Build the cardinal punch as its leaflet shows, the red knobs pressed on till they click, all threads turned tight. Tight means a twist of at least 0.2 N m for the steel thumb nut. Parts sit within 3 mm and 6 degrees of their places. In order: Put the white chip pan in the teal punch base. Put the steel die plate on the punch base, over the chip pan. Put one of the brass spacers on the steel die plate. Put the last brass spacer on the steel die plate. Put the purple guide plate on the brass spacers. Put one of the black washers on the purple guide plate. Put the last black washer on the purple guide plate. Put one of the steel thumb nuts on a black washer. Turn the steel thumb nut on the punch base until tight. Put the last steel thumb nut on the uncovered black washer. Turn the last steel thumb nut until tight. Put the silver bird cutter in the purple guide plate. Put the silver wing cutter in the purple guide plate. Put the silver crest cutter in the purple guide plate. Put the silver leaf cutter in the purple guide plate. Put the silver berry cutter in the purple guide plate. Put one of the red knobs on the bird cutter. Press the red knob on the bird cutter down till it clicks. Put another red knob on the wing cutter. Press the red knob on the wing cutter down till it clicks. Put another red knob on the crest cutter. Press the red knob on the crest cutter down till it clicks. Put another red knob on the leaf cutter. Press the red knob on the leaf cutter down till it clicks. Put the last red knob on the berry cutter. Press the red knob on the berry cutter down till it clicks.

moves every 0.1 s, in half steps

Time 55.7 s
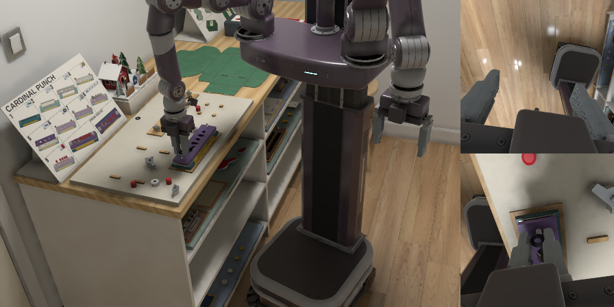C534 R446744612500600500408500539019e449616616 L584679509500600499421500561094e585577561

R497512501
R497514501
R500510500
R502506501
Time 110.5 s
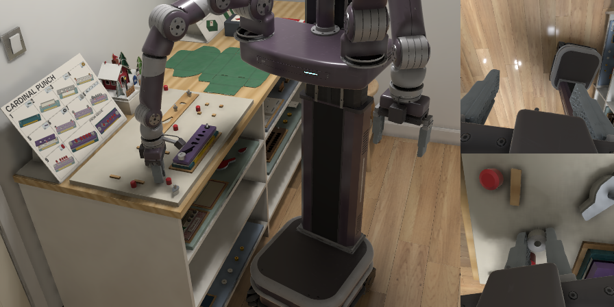C534 R428756596500600500509500600024e450634615 L584679509500600499421500561094e585577562

R511420516500480500500
R520412533500458500500
R531436553501428498500
R541470571503404499500
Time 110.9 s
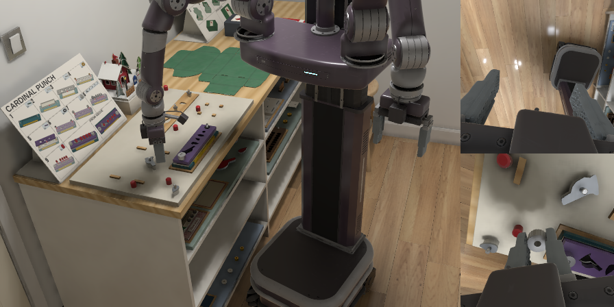C534 R432740602500600499479501598024e452617619 L584679509500600499421500561094e585577562

R545492580503392499500
R546498578502390501500
R546500578500390500500
R545500580500390500500
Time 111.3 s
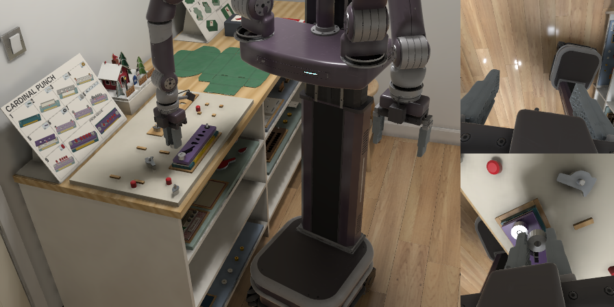C534 R441739619499600500415500553024e451612626 L584679509500600499421500561094e585577562

R545498580501388498500e491494540
R546498578501390498500e494496543
R544498577502392501500
R544500577502392501500
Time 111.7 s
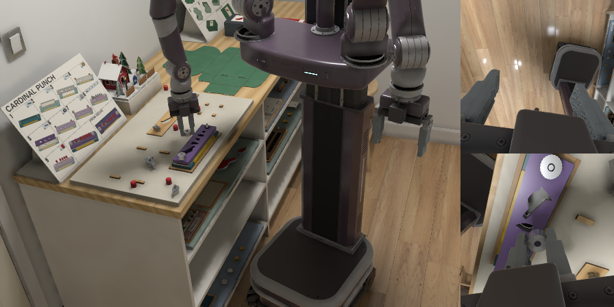C534 R451739635500600499403500475024e449611635 L584679509500600499421500561094e585577562

R546500578502390501500
R544500577502392501500
R542500573502396501500
R538500567502406501500
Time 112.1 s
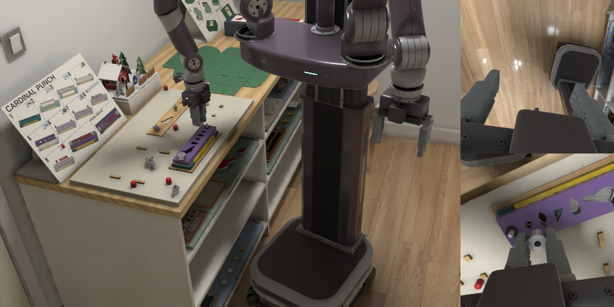C534 R460739651501600500451500413024e446613648 L584679509500600499421500561094e585577561

R528508550502432501500
R519516531500460500500
R509512515500482500500
R502504505
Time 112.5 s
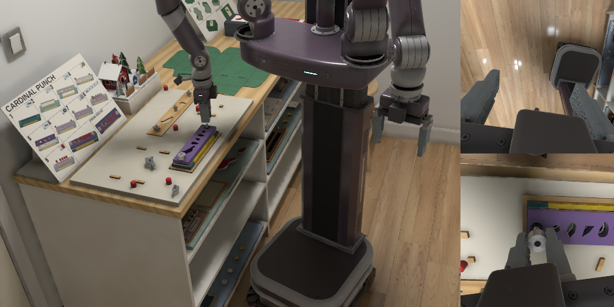C534 R465741658500600500484500401024e445617657 L584679509500600499421500561094e585577561

hold
hold
R499508502
R499516502
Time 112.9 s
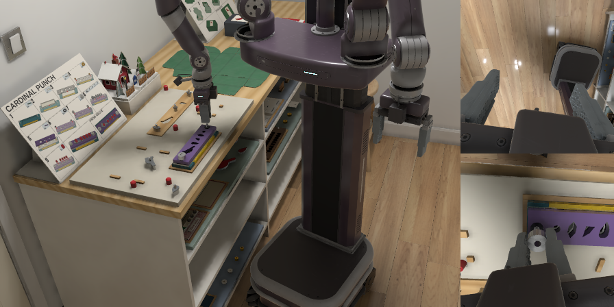C534 R464742658500600500484500401024e445618657 L584679509500600499421500561094e585577561

R499518502
R502516501
R502510501
hold
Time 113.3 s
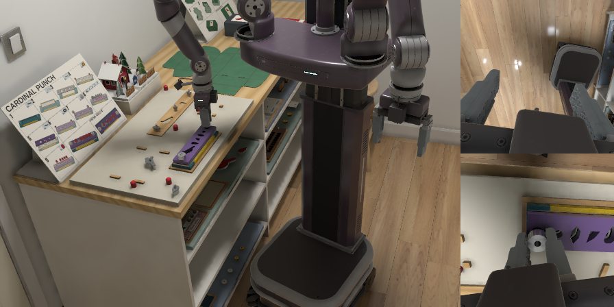C534 R464746658500600500484500401024e444621656 L584679509500600499421500561094e585577562

hold
hold
R502502501
R500508500500508500500
R499506502500546500500
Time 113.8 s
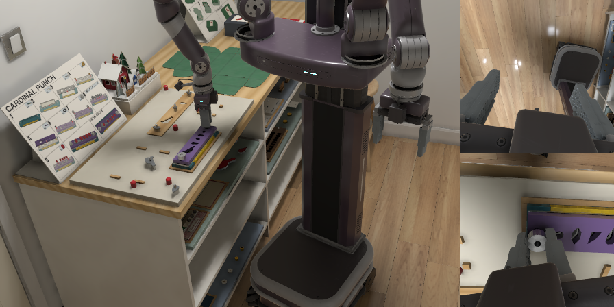C534 R465747658500600500482500402024e443623656 L584679509500600499421500561094e585577561

R500502500500588500500
R500502500500610500500
R500502500500614500500
R500502500500614500500
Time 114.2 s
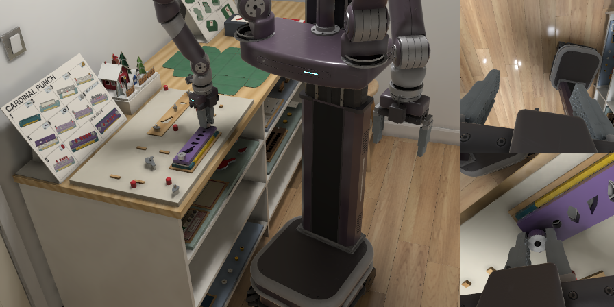C534 R465747658500600500422501438024e443623656 L584679509500600499421500561094e585577561

R500502500500614500500
R500502500500612500500
R500502500500614500500
R500502500500614500500
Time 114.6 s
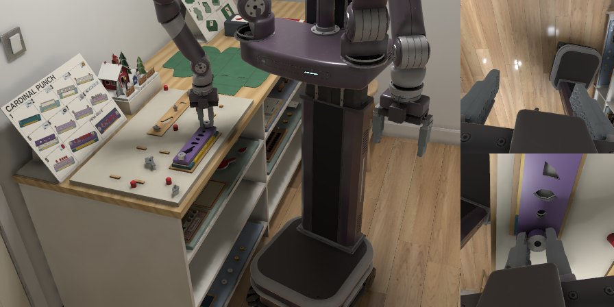C534 R465747658500600500401500515024e444623656 L584679509500600499421500561094e585577561

R500502500500614500500
R500502500500614500500
R500502500498614499500
R500502500498614499500
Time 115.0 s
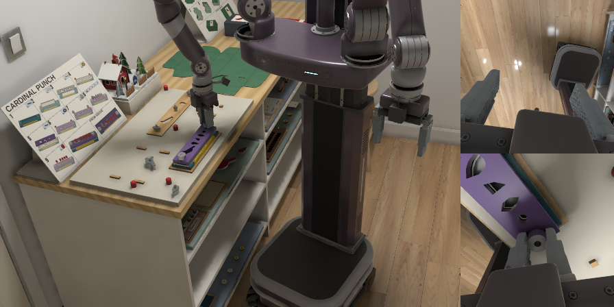C534 R465747658500600500444500583024e444623656 L584679509500600499421500561094e585577561

R500502500500614500500
R500502500500614500500
R500502500498614499500
R500502500500614500500
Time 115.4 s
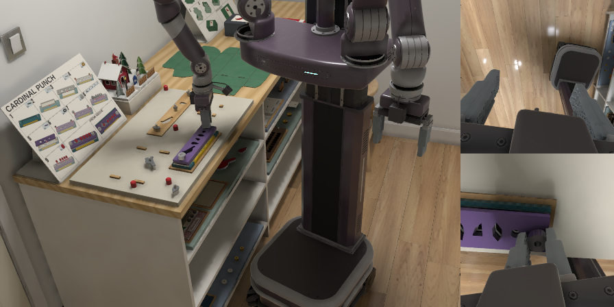C534 R465747658500600500523500597024e444623656 L584679509500600499421500561094e585577561

R500502500500616500500
R500502500498614499500
R499502502500612500500
R499502502500614500500
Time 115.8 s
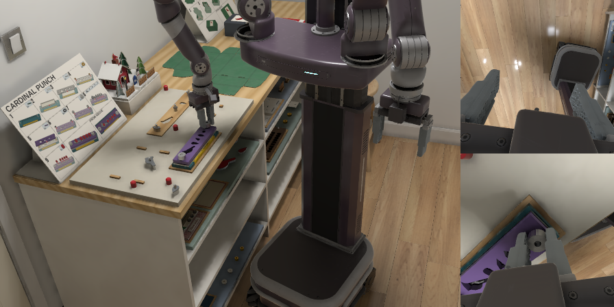C534 R465747658501600500588499548024e444623656 L584679509500600499421500561094e585577561

R500502500500614500500e496506500
R500502500500616500500
R500502500500614500500
R500502500500614500500
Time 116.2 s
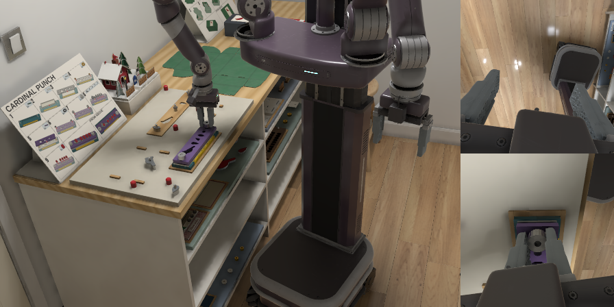C534 R465747658500600500595500467024e443623656 L584679509500600499421500561094e585577561

R499502502500614500500
R499502502500614500500
R500502500500606500500
R500502500500570500500
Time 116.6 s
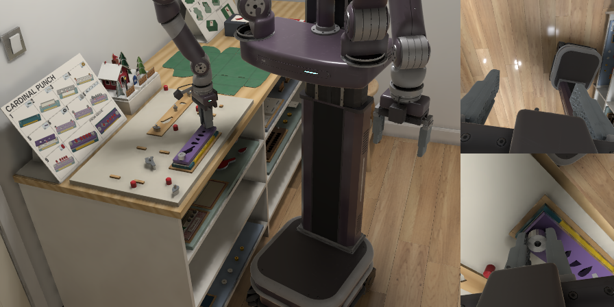C534 R465747658500600500542500409024e443623656 L584679509500600499421500561094e585577561

hold
hold
hold
R500502500500500500511
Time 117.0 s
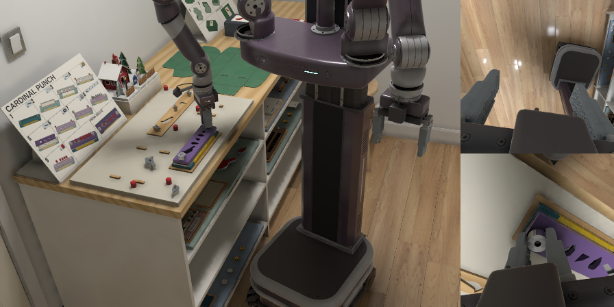C534 R465747658500600500531500405024e443623656 L584679509500600499421500561094e585577561

hold
hold
hold
R501498503500476500500
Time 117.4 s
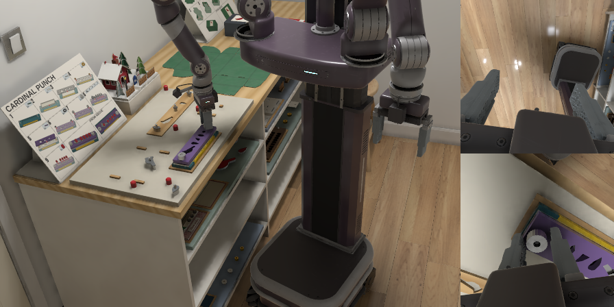C534 R464747658500600500533500406035e443623656 L584679509500600499421500561094e585577561

R501498503500432500500
R501498503500400500500
R500498500500390500500
R500500500500388500500
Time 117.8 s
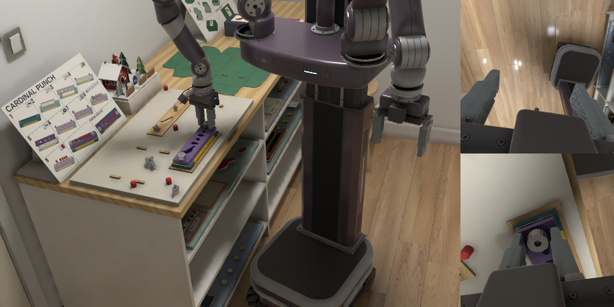C534 R464747658500600501586500449035e444623656 L584679509500600499421500561094e585577561

R501500503498388499500
R501498503498386499500
R501498503499388502500
R502500501499390502500
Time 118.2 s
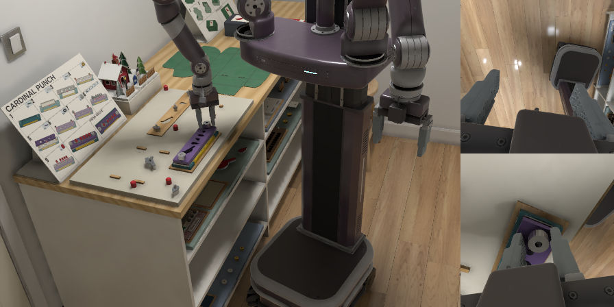C534 R464747658500600500596500530035e444623657 L584679509500600499421500561094e585577561

R502500501500390500500
R502498501500388500500e495502498 Le500502500
R502498501500388500500
R501500503500390500500
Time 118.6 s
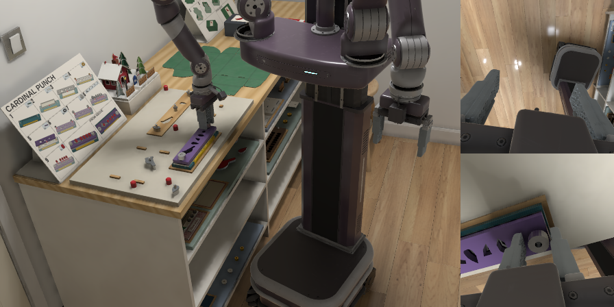C534 R464747658500600500543500590035e443623657 L584679509500600499421500561094e585577561

R501500503500388500500
R502498501500388500500
R502498501502388501500
R502498501501390503500
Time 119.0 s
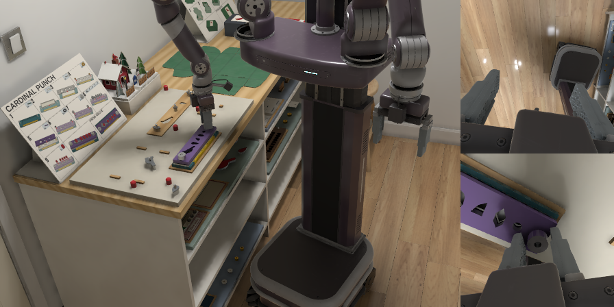C534 R465747658500600500463500593035e443623656 L584679509500600499421500561094e585577561

R499500502500390500500
R499500502500390500500
R499498502500388500500
R502498501500386500500
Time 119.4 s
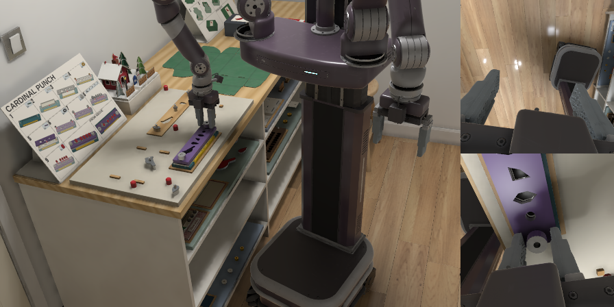C534 R464747658501600500407501537035e443623657 L584679509500600499421500561094e585577561

R502498501500388500500
R502500501499388502500
R501500503499390502500
R501498503500388500500
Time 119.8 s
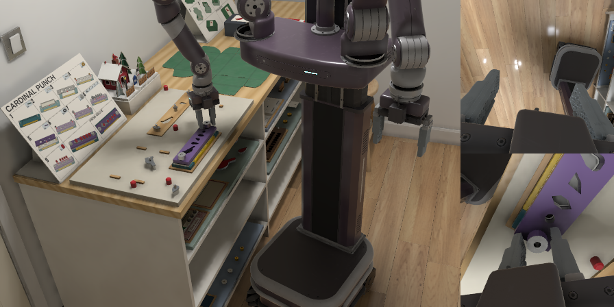C534 R464747658500600500410500457035e444623657 L584679509500600499421500561094e585577561

R500498500502388501500
R500500500499388502500
R502500501500388500500
R501498503500414500500e494502499 Le500502500
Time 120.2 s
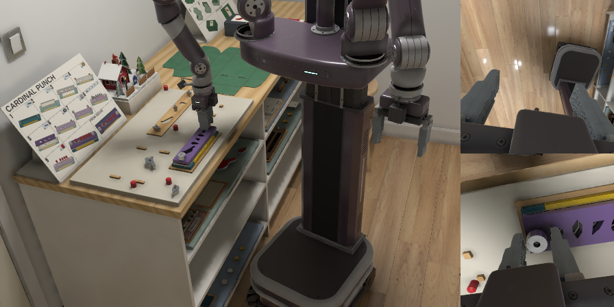C534 R464747658501600500469500405035e444623656 L584679509500600499421500561094e585577561

R501498503500458500500
hold
hold
R502500501499500502466
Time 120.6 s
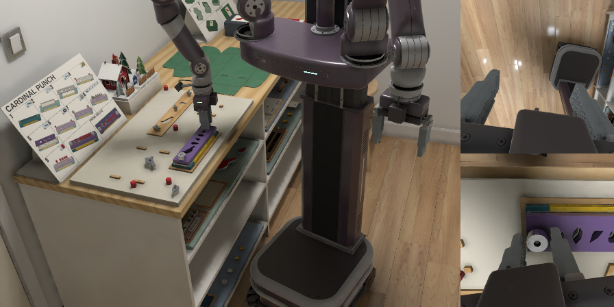C534 R464747658500600500479500402035e443623656 L584679509500600499421500561094e585577561

hold
R502498501500500500500
hold
R502498501500526500500
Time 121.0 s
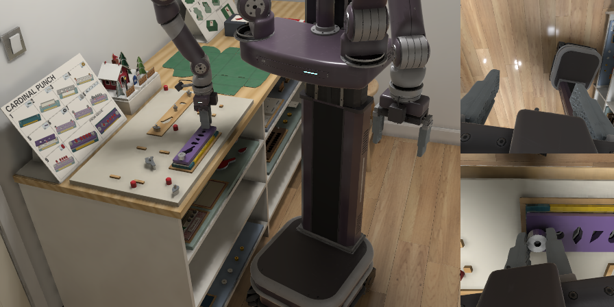C534 R464747658500600500477500403024e443623656 L584679509500600499421500561094e585577561

R502498501500568500500
R502498501500598500500
R502498501500610500500
R502498501498614499500
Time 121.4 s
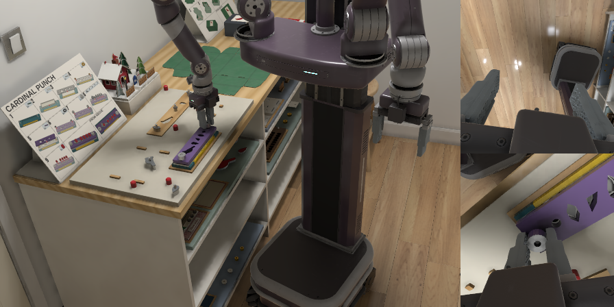C534 R464747658500600500419500441024e443623656 L584679509500600499421500561094e585577561

R500498500498612499500
R500498500500612500500
R500498500500610500500
R500498500498612499500
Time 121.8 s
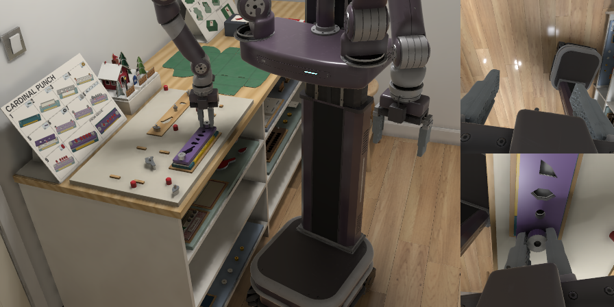C534 R465747658500600500402500519024e443623656 L584679509500600499421500561094e585577561

R498498499498610499500
R498498499500612500500
R498498499500612500500
R498498499500612500500
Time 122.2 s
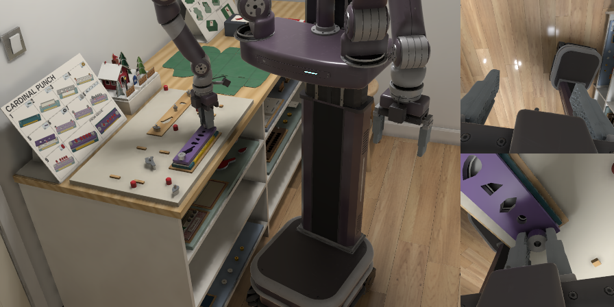C534 R465747658500600500447500585024e443623656 L584679509500600499421500561094e585577561

R498498499500612500500
R497498501498614499500
R497498501499614502500
R497498501499612502500
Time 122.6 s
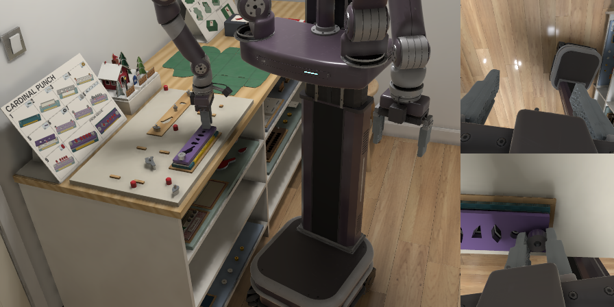C534 R465747658501600500527500596024e443623656 L584679509500600499421500561094e585577561

R497498501499610502500
R497498501500612500500
R497498503500614500500
R498498504499610502500
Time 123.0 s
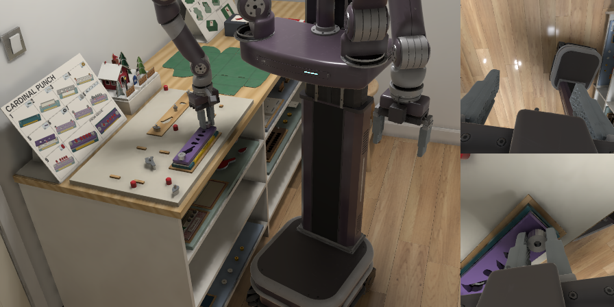C534 R465748658501600500589499546024e443623656 L584679509500600499421500561094e585577561

R498498504500612500500
R498498504500612500500
R499498502502612501500
R499498502502612501500
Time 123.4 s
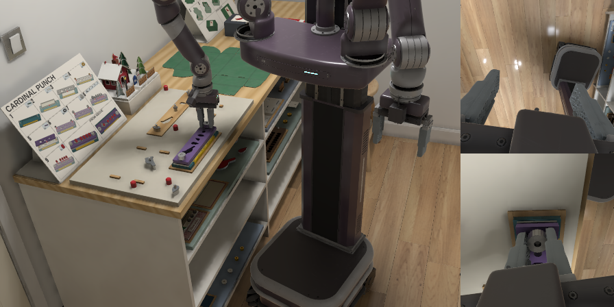C534 R464748658501600500594499466024e444623656 L584679509500600499421500561094e585577561

R499498502500612500500
R501498503500610500500
R501498503500612500500
R501498503500588500500
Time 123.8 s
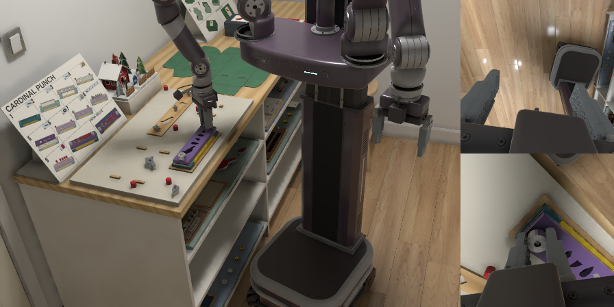C534 R464748658500600500541500409024e444623657 L584679509500600499421500561094e585577561

R501498503500542500500
hold
hold
R501498503500500500510
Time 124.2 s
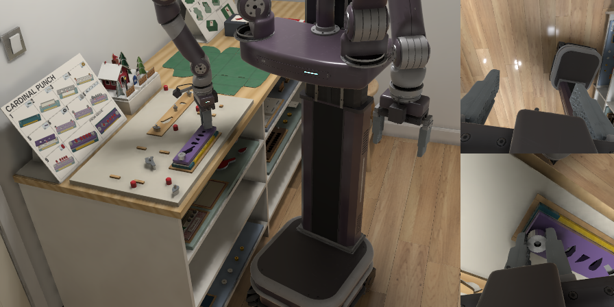C534 R464748658500600500531500405024e444623657 L584679509500600499421500561094e585577561

hold
hold
hold
R502500501500492500500
R502500501500454500500e493502497 Le500502500
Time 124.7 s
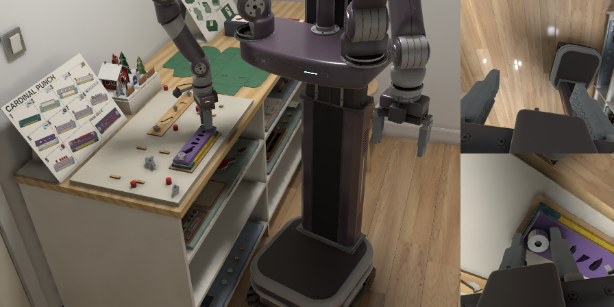C534 R464748658500600500533500406034e444623657 L584679509500600499421500561094e585577561

R502498501500414500500
R500498500500392500500
R502498501500388500500
R502500501500386500500
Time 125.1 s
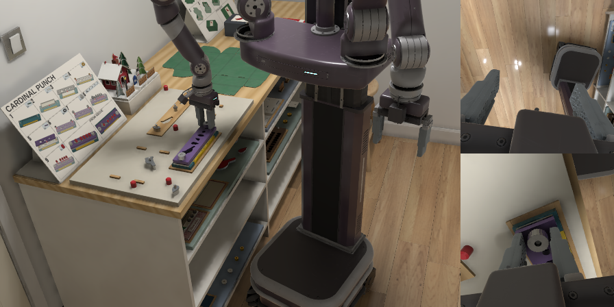C534 R464747658500600500587500450034e443623656 L584679509500600499421500561094e585577562

R501500503500388500500
R501498503500390500500
R501498503500390500500
R502500501500390500500
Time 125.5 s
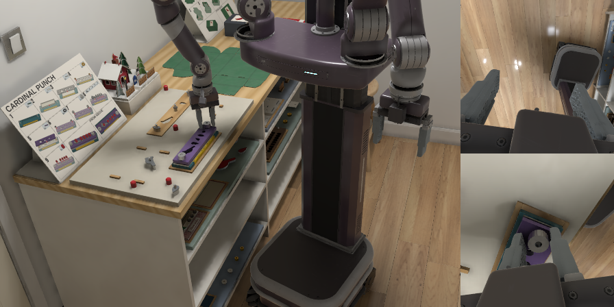C534 R464747658500600500595500530034e443623656 L584679509500600499421500561094e585577562

R502500501500390500500
R502498501500386500500
R499498502500388500500
R499498502500390500500
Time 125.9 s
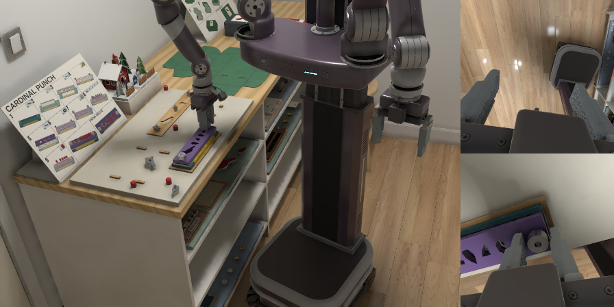C534 R464748658500600500543500590034e443624656 L584679509500600499421500561094e585577562

R499498502500390500500
R502500501500388500500
R502500501500388500500
R502498501500388500500
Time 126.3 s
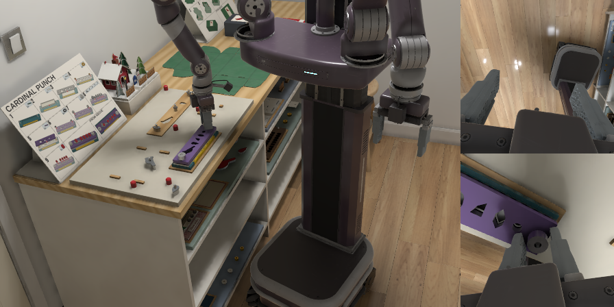C534 R464748658500600500463500593034e443624656 L584679509500600499421500561094e585577562

R501498503500390500500
R501498503500388500500
R500500500500388500500
R500500500499390502500
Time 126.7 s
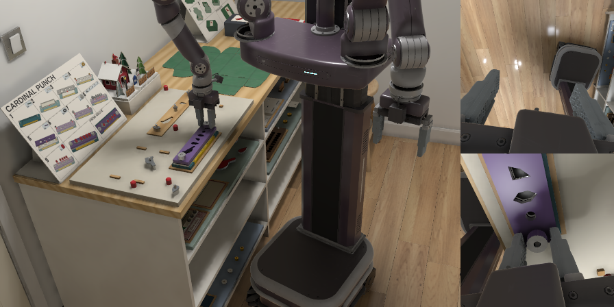C534 R464748658501600500407501537034e444623656 L584679509500600499421500561094e585577562

R502498501499388502500
R501498503500386500500
R501498503502388501500
R502500501499390502500
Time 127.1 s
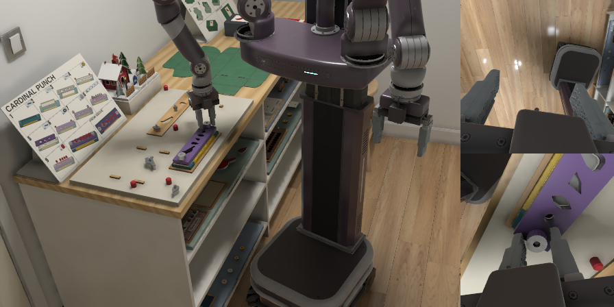C534 R464748658500600500410500456034e444623657 L584679509500600499421500561094e585577562

R502500501500390500500e495502498
R501498503500388500500
R499498502500396500500
R502500501499434502500
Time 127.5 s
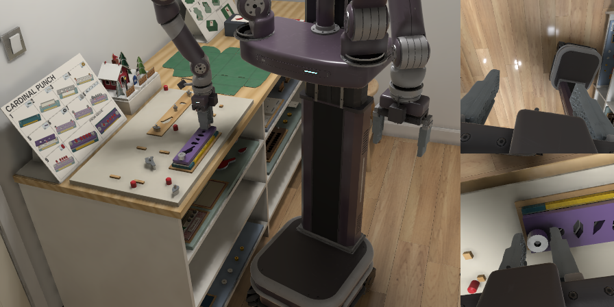C534 R464748658501600500469500405034e443623657 L584679509500600499421500561094e585577561

hold
R502498501500496500500
R501498503500500500466
hold
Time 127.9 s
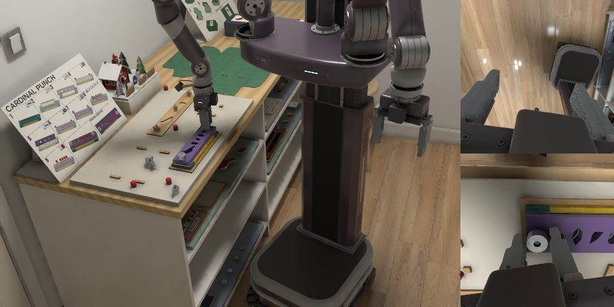C534 R464747658500600500480500402025e443623657 L584679509500600499421500561094e585577561

hold
hold
R502500501500508500500
R502500501500546500500
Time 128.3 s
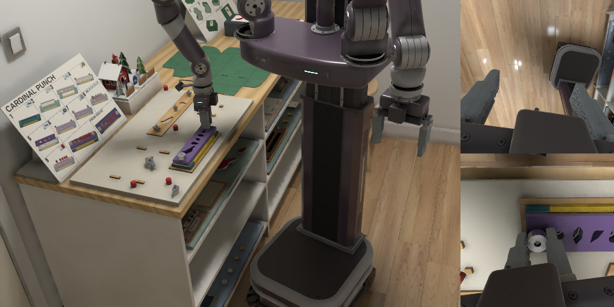C534 R464748658500600500474500403024e443623656 L584679509500600499421500561094e585577561

R502500501500588500500
R502500501500608500500
R502500501500610500500
R500500500498612499500
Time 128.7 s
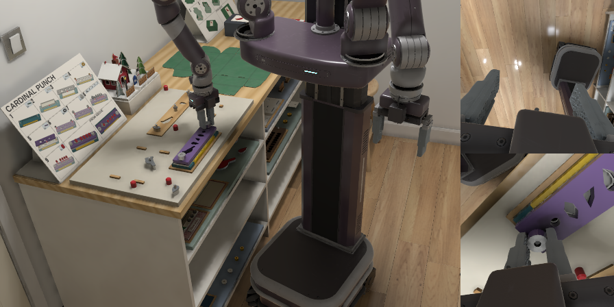C534 R464748658500600500414500450024e443623656 L584679509500600499421500561094e585577561

R500500500498614499500
R500500500500612500500
R500500500500612500500
R500500500498610499500
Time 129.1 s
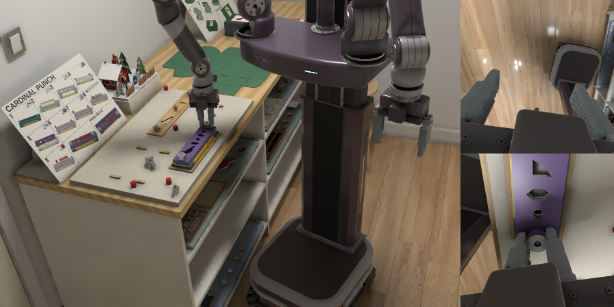C534 R465748658500600500404500529024e443624656 L584679509500600499421500561094e585577561

R500500500498612499500
R500500500500612500500
R500500500500614500500
R498500499498612499500
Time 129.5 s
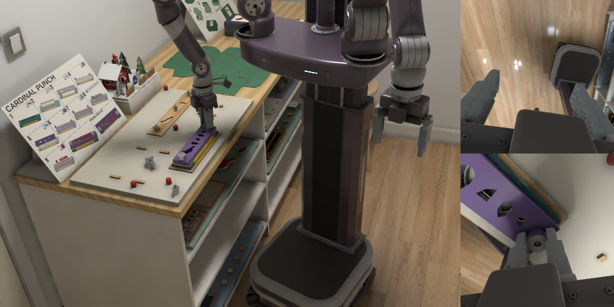C534 R465748658500600500457500590024e444624656 L584679509500600499421500561094e585577561

R497500501498612499500
R497500501498612499500
R497500501498612499500
R497500501499612502500
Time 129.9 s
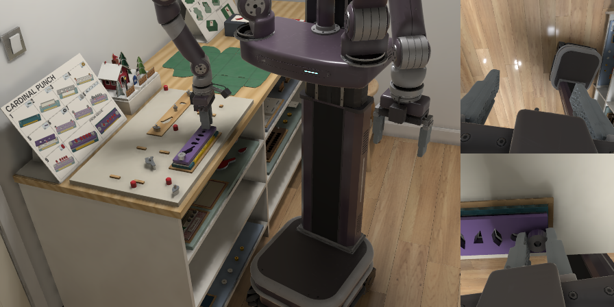C534 R465748658501600500536500593024e444624656 L584679509500600499421500561094e585577561

R499500502499612502500
R499500502499614502500
R499500502500614500500
R499500502500612500500
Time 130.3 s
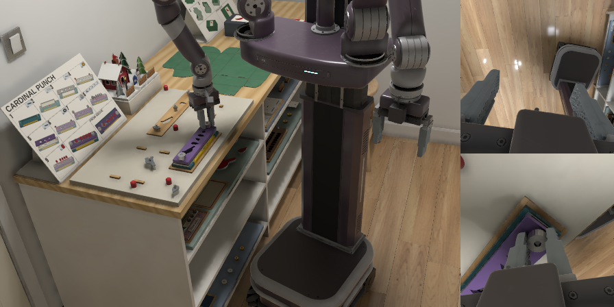C534 R465748658501600500593499537024e444624656 L584679509500600499421500561094e585577561

R499500502500612500500e493502501 Le500502500
R499500502500614500500
R499500502500612500500
R499500502500610500500
